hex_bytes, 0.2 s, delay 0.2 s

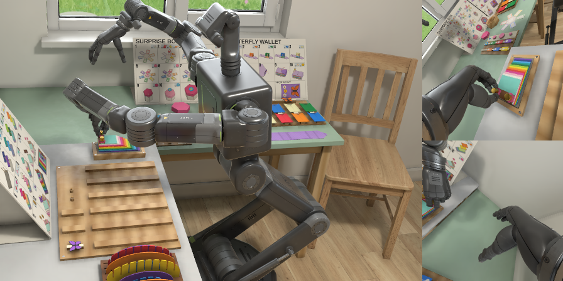R -309 806 1929, 0 100 0, -94 0 -33, 96, tips 15 -12 123, 21 106 124, 4 106 125, -13 107 122, -28 104 102. L -300 989 1701, 1 100 0, -44 1 -90, 7, tips 14 -36 124, 24 -60 125, 6 -56 125, -10 -41 57, -21 -40 52. Base. Camera 1060, 5 50 86, 99 -10 0

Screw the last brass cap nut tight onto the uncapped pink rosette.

80A8037FD80080080000080080080080080080080080080080080080080080080080C8067FC8057F545CE217F981D8047FE7E88008007EC801800800800800800800800800800
